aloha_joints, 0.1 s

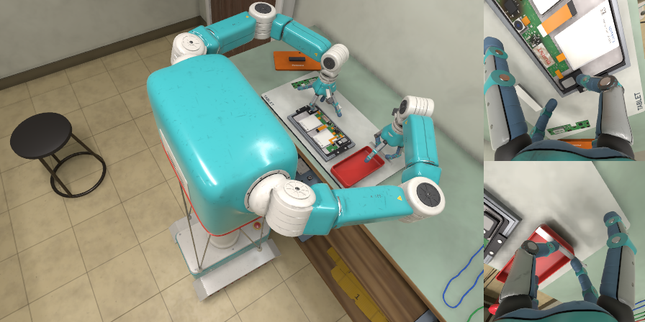R joints 75 40 -61 78 -100 94 -43, 546 -192 70, 0 -1 -100, 5 -100 1, 30, tips 0 -20 122, 76 0 121, 0 23 123, -76 0 121. L joints 83 35 -73 89 -94 88 -93, 480 95 66, 0 0 -100, -96 -29 -1, 45, tips 0 33 123, 96 0 109, 0 -26 122, -96 0 109. Torso joints 402. Base. Camera -171 -426 889, 27 44 -85, 88 -48 3
[1.441, 0.618, -1.276, 1.561, -1.639, 1.529, -1.626, 0.36, 0.000, 0.033, 0.123, 0.096, 0.000, 0.109, 0.000, -0.026, 0.122, -0.096, 0.000, 0.109, 1.302, 0.701, -1.061, 1.356, -1.754, 1.648, -0.747, 0.24, 0.000, -0.020, 0.122, 0.076, 0.000, 0.121, 0.000, 0.023, 0.123, -0.076, 0.000, 0.121, 0.402, 0.000, 0.000, 0.000]

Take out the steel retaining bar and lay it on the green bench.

[1.475, 0.507, -1.287, 1.546, -1.650, 1.529, -1.655, 0.36, 0.000, 0.032, 0.123, 0.097, 0.000, 0.108, 0.000, -0.032, 0.123, -0.097, 0.000, 0.108, 1.291, 0.765, -1.056, 1.275, -1.744, 1.629, -0.887, 0.12, 0.000, 0.011, 0.100, 0.076, 0.000, 0.121, 0.000, -0.022, 0.084, -0.076, 0.000, 0.121, 0.402, 0.000, 0.000, 0.000]
